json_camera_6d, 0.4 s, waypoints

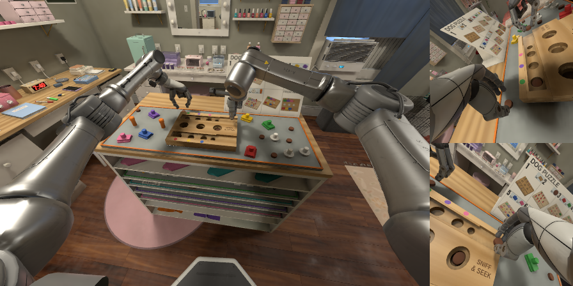R 81 -131 665, 1 69 73, 18 -72 67, 13, tips 16 35 134, 26 65 135, 6 64 135, -11 47 60. L -177 -204 776, 4 71 70, -94 26 -21, 34, tips 14 -26 134, 26 -76 136, 7 -76 135, -11 -44 71. Camera 1322, 0 -71 -70
{"right": {"position": [0.081, -0.131, 0.665], "rotation": [-0.984, -0.124, 0.130, 0.179, -0.718, 0.673], "gripper": 0.013, "thumb": [0.016, 0.035, 0.134], "index": [0.026, 0.065, 0.135], "middle": [0.006, 0.064, 0.135], "ring": [-0.011, 0.047, 0.060]}, "left": {"position": [-0.177, -0.204, 0.776], "rotation": [0.331, 0.654, -0.680, -0.943, 0.262, -0.206], "gripper": 0.034, "thumb": [0.014, -0.026, 0.134], "index": [0.026, -0.076, 0.136], "middle": [0.007, -0.076, 0.135], "ring": [-0.011, -0.044, 0.071]}}

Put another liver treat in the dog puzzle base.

{"right": {"position": [-0.007, -0.149, 0.680], "rotation": [-0.984, -0.129, 0.125, 0.180, -0.714, 0.676], "gripper": 0.000, "thumb": [0.016, 0.054, 0.128], "index": [0.024, 0.054, 0.132], "middle": [0.006, 0.056, 0.131], "ring": [-0.011, 0.046, 0.060]}, "left": {"position": [-0.179, -0.197, 0.790], "rotation": [0.336, 0.661, -0.671, -0.941, 0.262, -0.213], "gripper": 0.034, "thumb": [0.015, -0.025, 0.134], "index": [0.026, -0.077, 0.135], "middle": [0.007, -0.076, 0.135], "ring": [-0.011, -0.044, 0.070]}}
